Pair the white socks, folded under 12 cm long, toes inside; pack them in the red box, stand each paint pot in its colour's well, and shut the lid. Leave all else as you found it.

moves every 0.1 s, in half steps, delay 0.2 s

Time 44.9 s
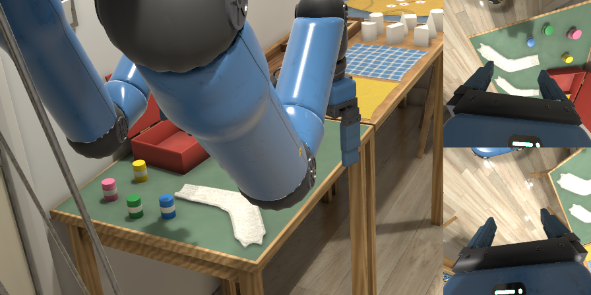C527 R529643519500600500443500582094e504608446 L463657588500600500443500582094e437620516

hold
B501499501
B502498503
B503496506
B505494509
B508492513
R502500499 B510490516
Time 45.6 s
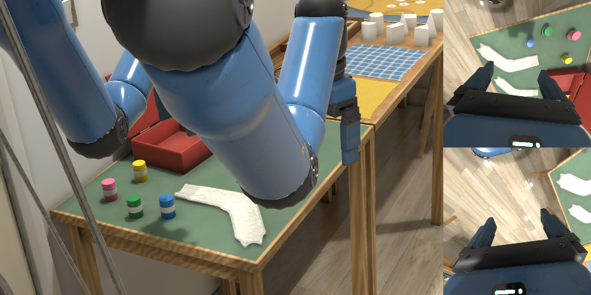C527 R529643519500600500442500581094e505608447 L462657588500600500442500581094e437620516

B511488518
B513487521
B515485525
B517483528
B519481530
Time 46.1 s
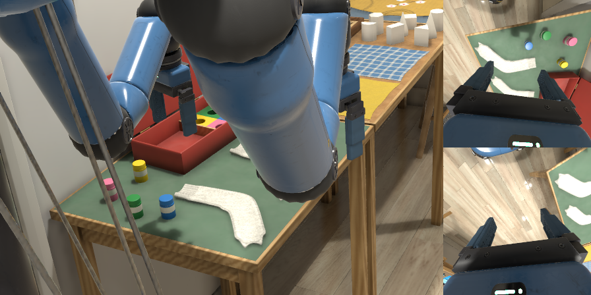C527 R531643524500600500436500577094e512608449 L459657588500600500436500577094e439620514

B521479533
B522478536
B523477538
B525475540
B527473543
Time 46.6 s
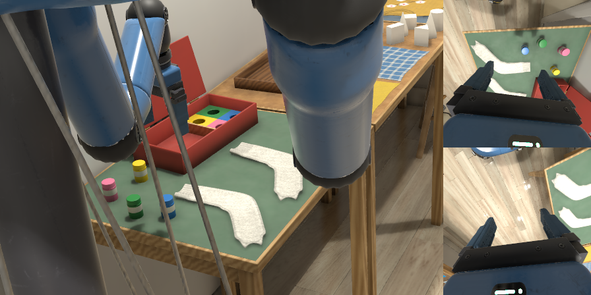C527 R533643533500600500427500568094e523608456 L454657587500600500427500568094e444620511

B528472545
B529471548
B531470550
B533469551
B534467553
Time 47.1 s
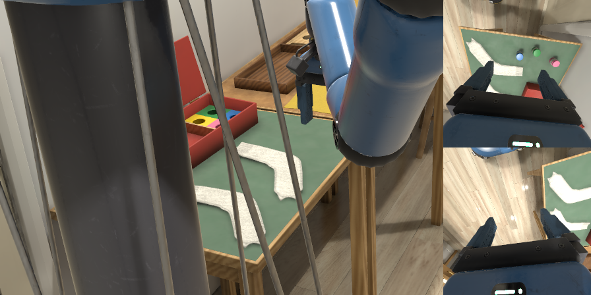C527 R534643544500600500416500554094e537608467 L447657584500600500416500554094e450620508

B534466555
B535466556
B536465557
B537464559
B538464561
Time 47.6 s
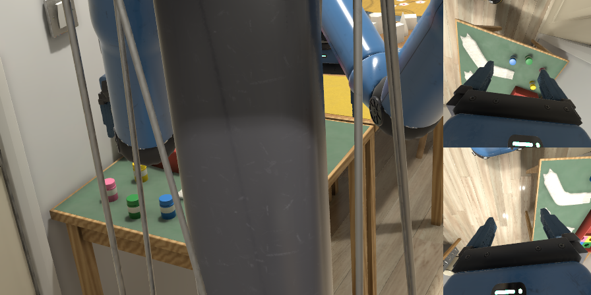C527 R534643559500600500407500536094e552608484 L440657580500600500407500536094e458620506

B539463561
B539462562
B540462563
B540462563
B540462564
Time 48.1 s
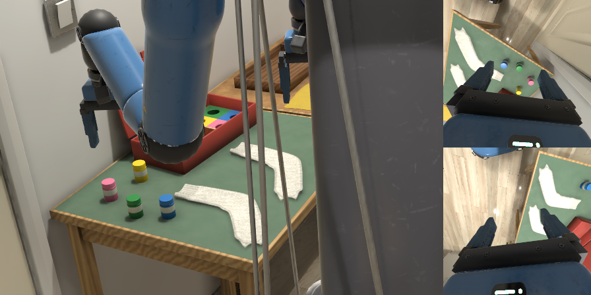C527 R529643575500600500401500513094e565608505 L433657573500600500401500513094e468620505

B540462563
B541461564
B540461564
B539462563
B540462563
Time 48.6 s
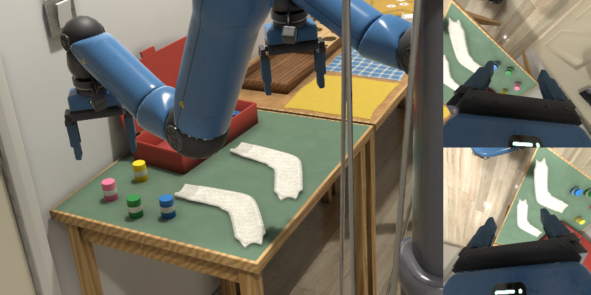C527 R519643591500600500401500486094e572608536 L427657564500600500401500486094e480620508

B540462562
B539463562
B538464561
B538464559
B537464558
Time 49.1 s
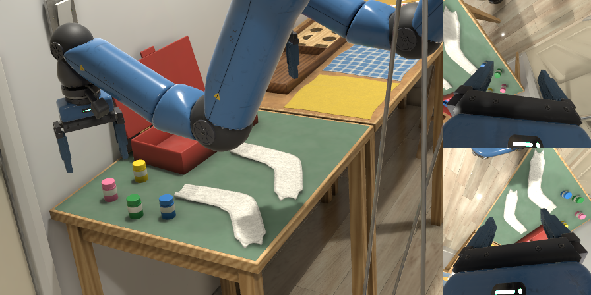C527 R508643601500600500406500465094e572608557 L424657555500600500406500465094e487620512

B536465557
B535466556
B534467555
B532468553
B531469550
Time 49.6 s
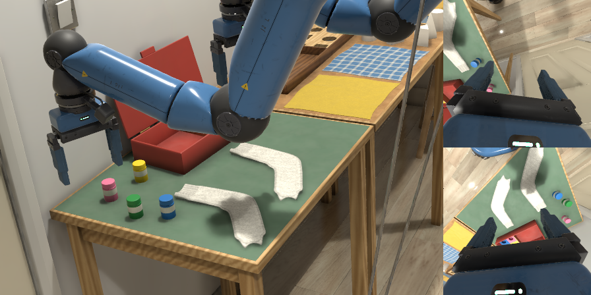C527 R495643610500600500416500445094e568608581 L424657546500600500416500445094e494620518

B530471548
B530472547
B528473545
B526474542
B524475539
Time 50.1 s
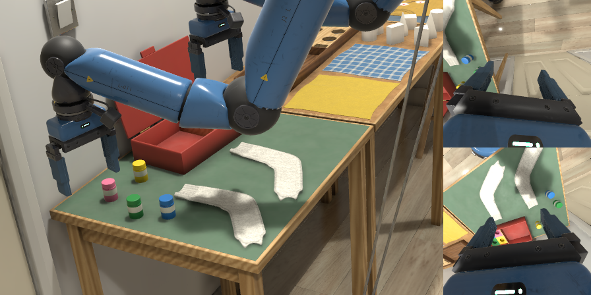C527 R483643614500600500428500431094e559608600 L424657538500600500428500431094e499620524

B523477537
B521479535
B519480532
B518481529
B516484526
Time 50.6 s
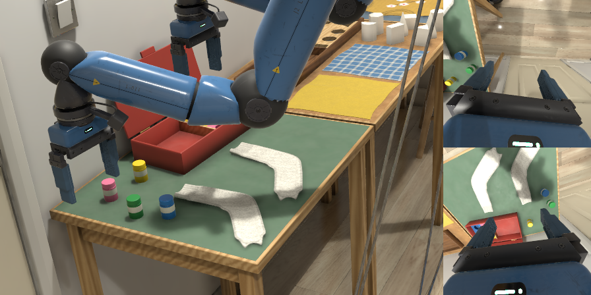C527 R472643616500600500440500420094e548608615 L426657532500600500440500420094e503620530

B514486523
B512487520
B511489518
L502498499 B509491515
B507493511
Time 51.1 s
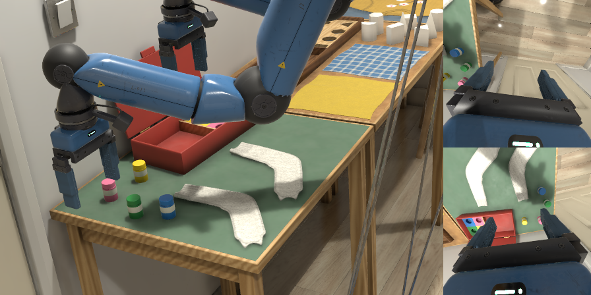C527 R467643617500600500446500416094e543608621 L427657529500600500446500416094e504620533

B505495508
B503497505
hold
hold
hold
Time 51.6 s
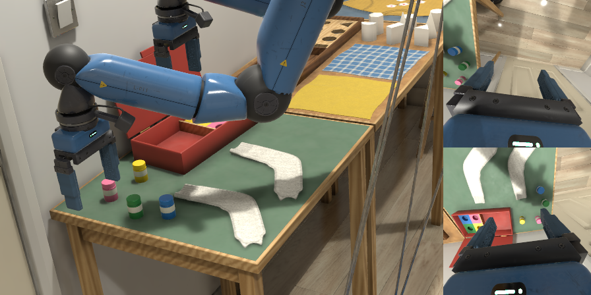C527 R464643616500600500449500414094e540608624 L428657528500600500449500414094e504620534

R511506515501486506495 L522500521500496504497
R522514530499472513491 L546504543500494509492
R528518538500466509500 L566506560500492509500
R531516539502466504486 L578502570501490506486
R528516538503466501500 L579504574502488505500
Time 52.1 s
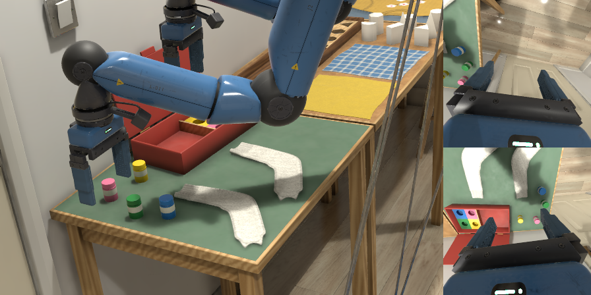C527 R467645620494600500462497408094e545612626 L434657534496600500452498412094e511623536

R526518534504466498492 L578508572503488503495
R524518533504466498500 L578508570504488500500
R524518533502466499495 L578508570504488500495
R524516535502466499500 L578508572504490498500
R527516536503466497495 L579506574504490498495
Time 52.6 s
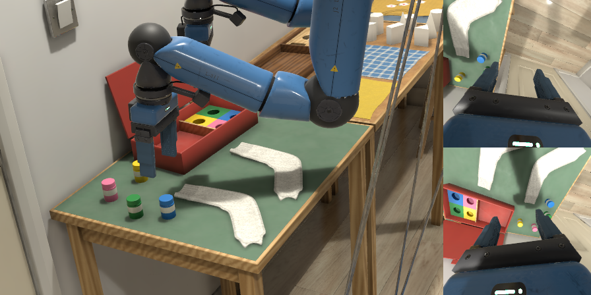C527 R475650631494600500497500400070e554618631 L458659555492600501463498407070e537628539

R527516536503468497500 L579506574505488496500
R524516535504468498495 L579508574504488494495
R524518535501466497500 L577508573502490495500
R524518535500466496496 L577506573503490497495
R524516535502466495500 L579506574502488495500
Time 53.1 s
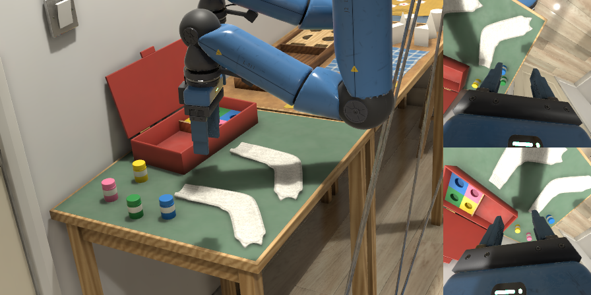C527 R482654640496600500526501403060e559620633 L478660574494600502472501404060e547628535

R526516534502466495495 L580508576501488493495
R526516534501468497500 L577508575502488495500
R524516535500468500495 L577506575502490495495
R524518535500466500500 L578506572500490496500
R524518535500466500496 L575506569498488496497
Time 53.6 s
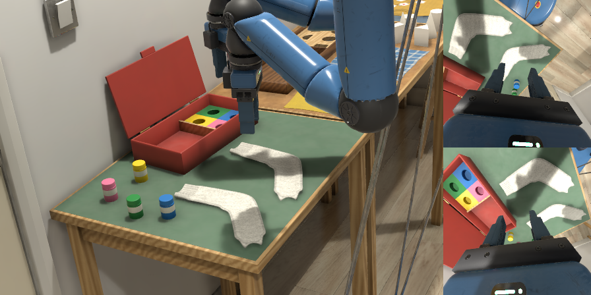C527 R488659650500600500555500417046e564622636 L500662594497600503483502401045e548628531

R524516533500468500500 L562506560500490496500
R522514530500472500500 L546504545501494497500
R513508518502484499500 L525502526
R504502505502494499500
hold
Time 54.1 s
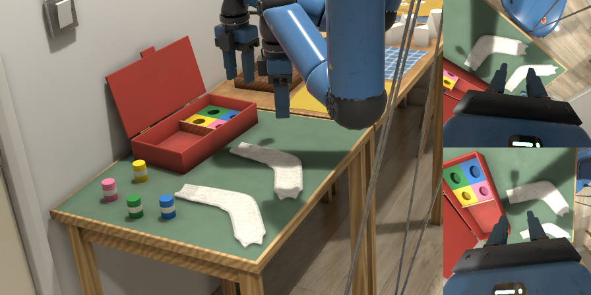C527 R495664659500600500577500436042e570624638 L516664609498600501491501400042e543629536

hold
hold
hold
R501502502 L501504502
R500512500e500512500 L500512500e500512500
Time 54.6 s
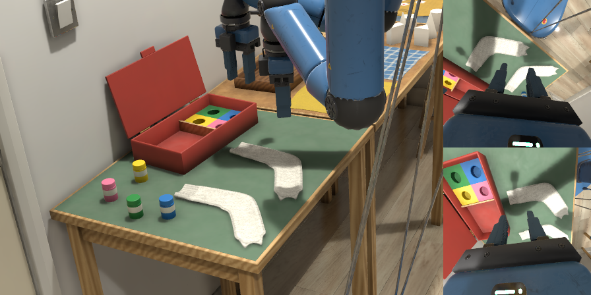C527 R495664659500600500578500437042e570624638 L516664609499600502491502400042e543629536

R500526500e500528500 L502526499e500528500
R500538500e500540500 L500538500e500540500
R500548500e502542499 L500548500e500542500
R500550500e502542499 L500550500e501542497
R500544500e502542499 L500544500e500540500
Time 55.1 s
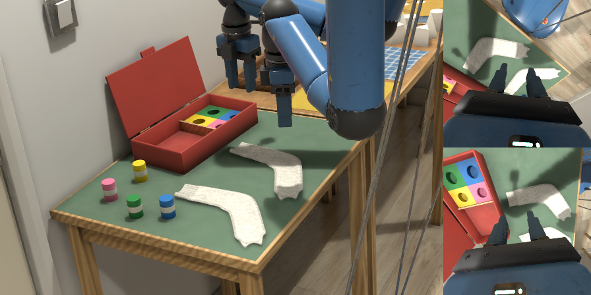C527 R495672659500600500578500437042e570631638 L516672609499600502491502400042e543636536

R502538499e500540500 L500538500e500540500
R502538499e500540500 L500538500e500540500
R500542500e500540500 L500542500e500540500
R500540500e500540500 L500540500e500540500
R500538500e500540500 L500538500e500540500
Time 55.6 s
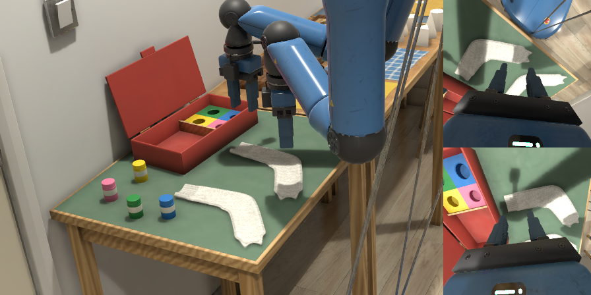C527 R495683659500600500578500437042e570641638 L516683609499600502491502400042e543645536

R500538500e500540500 L500536500e500540500
R500538500e500540500 L502538499e500540500
R500536500e498540501 L502536499e500540500
R500528500e498540501 L500528500e499540503
R500514500e498526501 L500514500e498526505
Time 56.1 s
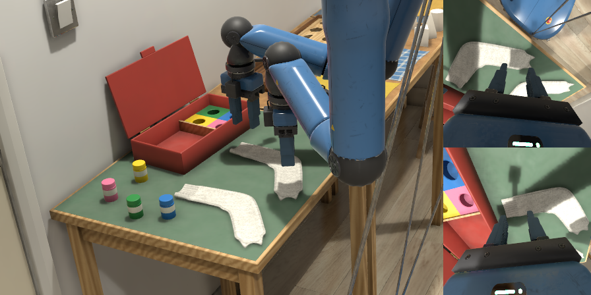C527 R495695659500600500578500437042e570654638 L517695609499600502491502400042e543658536

L500504500
hold
hold
hold
R500504500 L500504500
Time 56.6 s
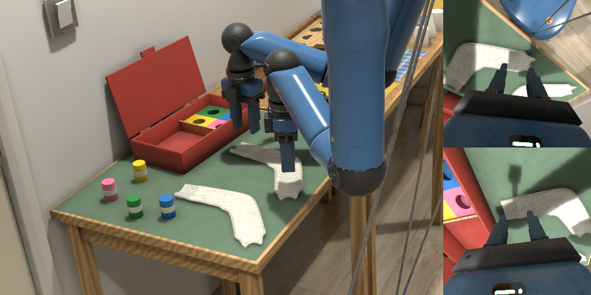C527 R495697659500600500578500437042e570657638 L516697609499600502491502400042e543662536

R500524500 L500524500499498498500
R501546502 L499544503
R499556503 L500556504497498499500
R499556503498498501500 L502556504497498499500
R499546503 L501546502499500498500
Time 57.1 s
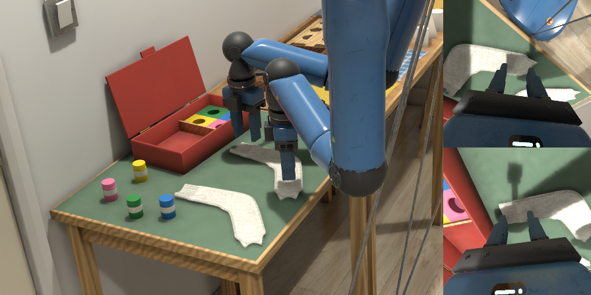C527 R495704659500600500578500437042e571657638 L516703610500600501492501400042e543662536

R500534500500500500500 L500534500
R499518498 L500518500
hold
R502510499499500498490 L500510500500500500490
R502510499499500498490 L500510500499500498490
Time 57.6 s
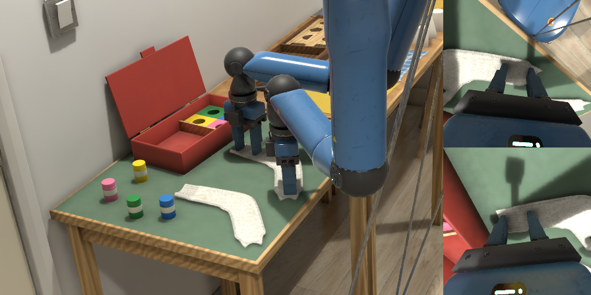C527 R495712659500600500578500437042e571657638 L516712610500600500492500400042e543661535

R502510499500500500490 L500510500499500498490
hold
R500510500499500498490
R500510500499500498490 L500510500500500500490
R500510500499500498490 L499510498500500500490
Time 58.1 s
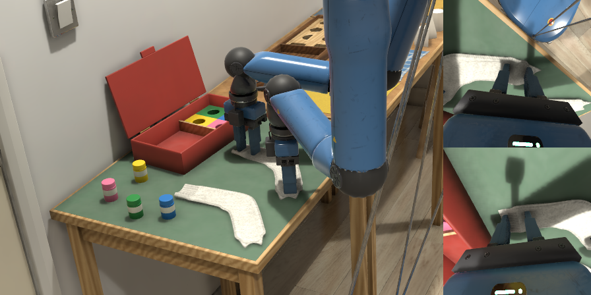C527 R495712659499600500578501438033e572658638 L517712610500600500492500400033e543662536

R502510499499500498490 L499510498499500498490
R502510499500500500490
R502510499500500500490
R500510500499500498490 L499510498500500500490
R501510502499500498492 L499510498500500500490
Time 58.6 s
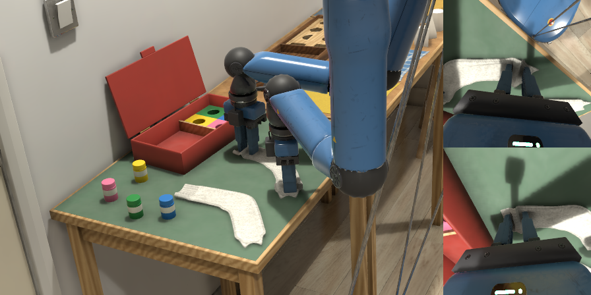C527 R495712659499600500578501438022e572658638 L516712610501600500492500400024e543662536

R501510502499500498493 L500510500498500501492
L500510500497500499492
hold
L501510497
hold
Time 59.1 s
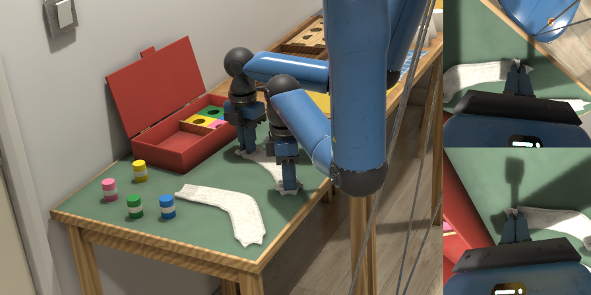C527 R495712659500600500578500438007e571657638 L516712610500600500493500400006e543662536

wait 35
R509490496 L501490506
R515468489 L502468514
R513444490500500500495 L501442517500500500495
R510430493 L501430513
R505438496 L501438506505500502500
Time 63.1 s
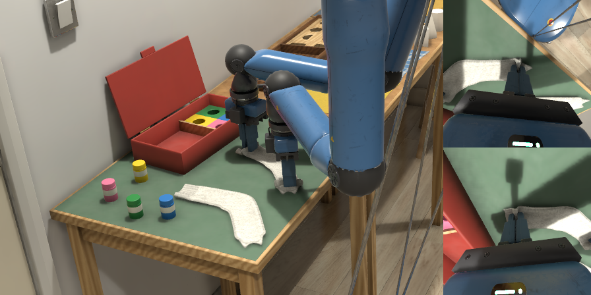C527 R496709658500600500578500438007e573658637 L517709612501600500492500400005e543662537

R501456497 L501456502511500504500
R500478500 L499478498508500503500
R500494500
hold
R500500500
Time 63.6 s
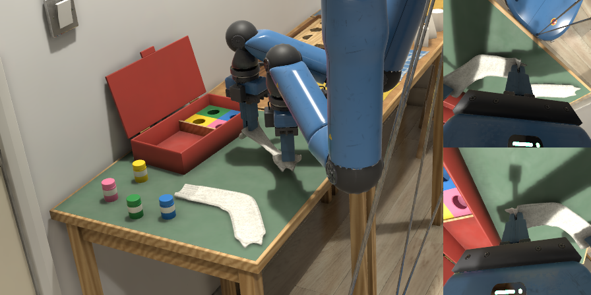C527 R498695657500600500578500438004e572658637 L517695613498600505492505400003e542662539

hold
hold
L500500500
hold
hold
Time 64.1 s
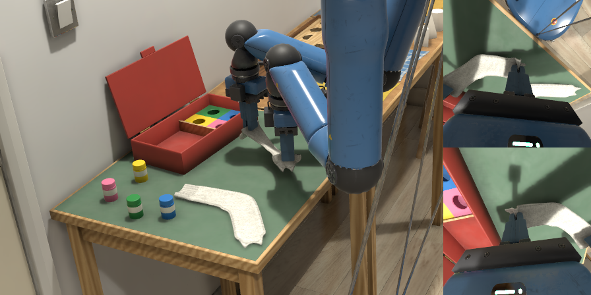C527 R497695657500600500578500438004e572658637 L517695613498600505492505400003e542662539

hold
hold
hold
hold
hold
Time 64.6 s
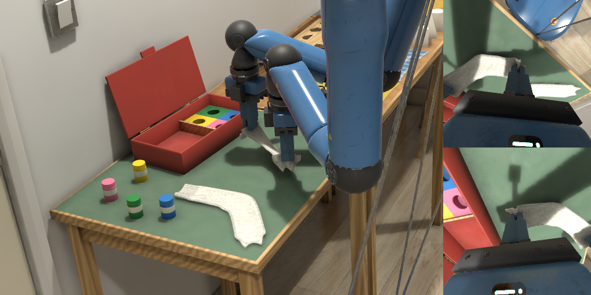C527 R497695657500600500578500438004e572658637 L517695613498600505492505400004e542662539

hold
hold
hold
hold
hold
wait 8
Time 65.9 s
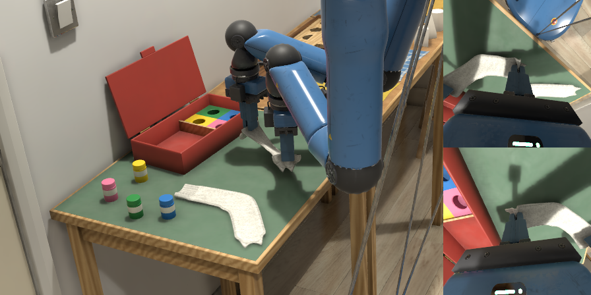C527 R497695657500600500578500438004e572658637 L517695613498600505492505400003e542662539

hold
hold
hold
hold
hold
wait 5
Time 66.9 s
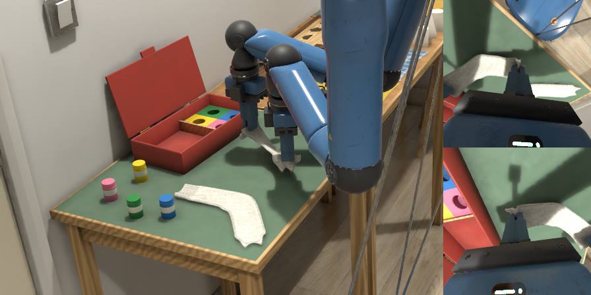C527 R497695657500600500578500438004e572658637 L517695613498600505492505400004e542662539

hold
hold
hold
hold
hold
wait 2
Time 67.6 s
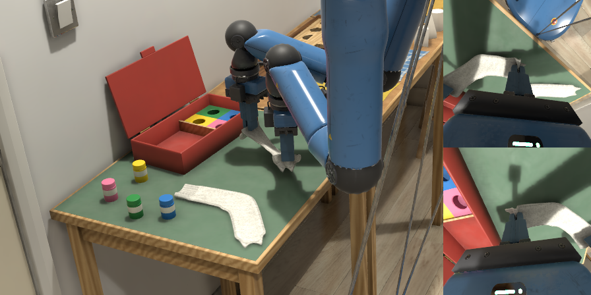C527 R497695657500600500578500438004e572658637 L517695613498600505492505400003e542662539

hold
hold
hold
hold
hold
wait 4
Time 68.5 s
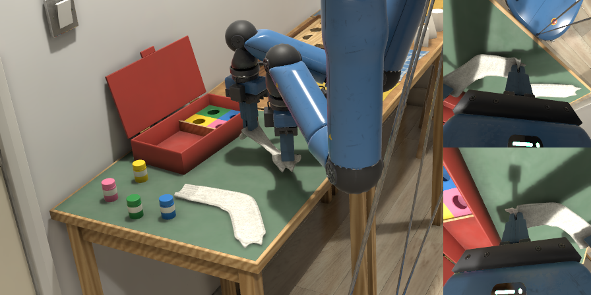C527 R497695657500600500578500438004e572658637 L517695613498600505492505400003e542662539

hold
hold
hold
hold
hold
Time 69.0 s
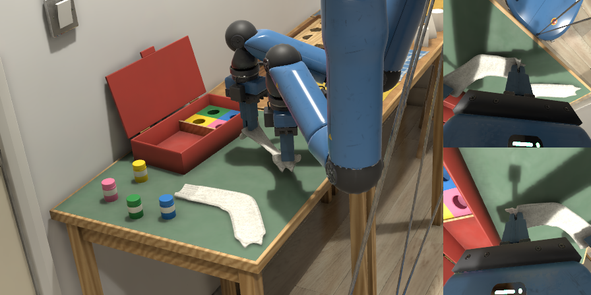C527 R497695657500600500578500438004e572658637 L517695613498600505492505400003e542662539

hold
hold
hold
hold
hold
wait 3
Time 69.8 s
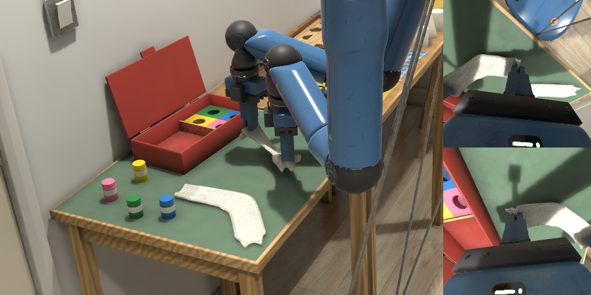C527 R497695657500600500578500438004e572658637 L517695613498600505492505400004e542662539

hold
hold
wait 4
R485500476500498500500 L490500478500498500500
R468500449500494500500 L479500453500494500500
R453498425500490500500 L468500433500490500500
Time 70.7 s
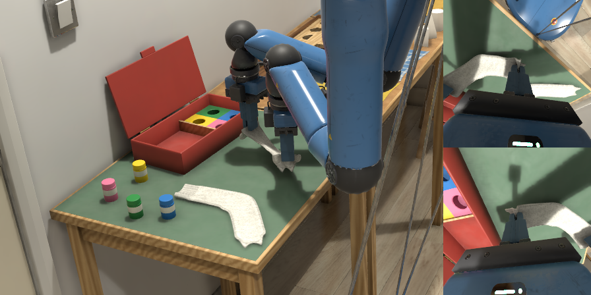C527 R497695657500600500578500438004e572658637 L517695613498600505492505400003e542662539

R445498413500490500500 L462500421497488499500
R443498407500490500500 L460500415496488500500
R446498408498488501500 L461500417496490502500
R446498408498488501500 L461500417497490503500
R445504411498488501500 L462502421496488502500
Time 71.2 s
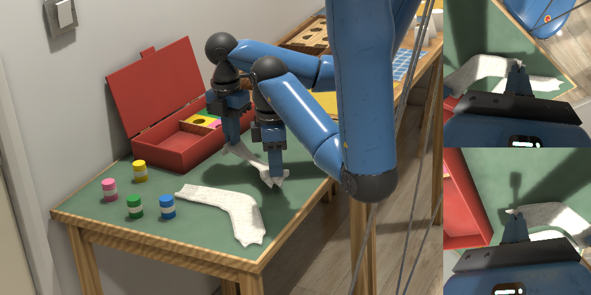C527 R485695637501600501583500444004e562654632 L508695595499600504501504400003e548661528

R450522424499490503500 L464522430495490498500
R459542442499494503500 L467544447494494496500
R469554466 L472556467495496498500
R479556483 L479556483
R485550491 L484548489
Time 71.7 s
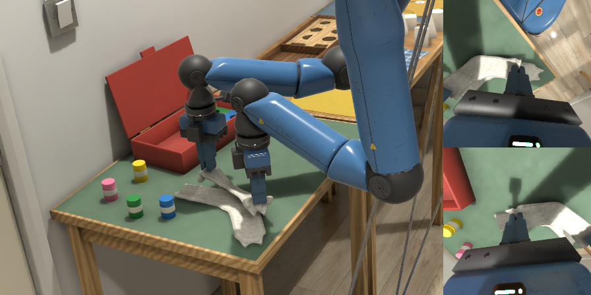C527 R471700615500600500588500452003e550648625 L498700576500600501510501400003e557660525

R489536494 L490536492
R494518496 L496518495500500500500
L497506499
hold
hold
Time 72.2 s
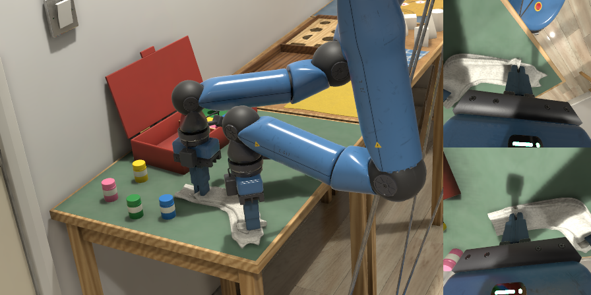C527 R467711612500600500588500452003e546645623 L494711573501600500510500401003e558660526

R499502503499500498537 L499504498500500500537
L499502498
R498500501 L499502498
R496500502 L500504496
R495502502 L499504494
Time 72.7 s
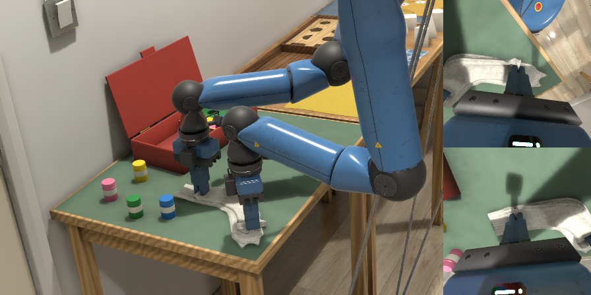C527 R467711612500600499588499452003e546645623 L494711573501600500510500401003e558660526

R491502504 L500502491
R487500506 L501500488
R488498508 L502498486
R488492508 L502498486500500500497
R491470504 L500498491
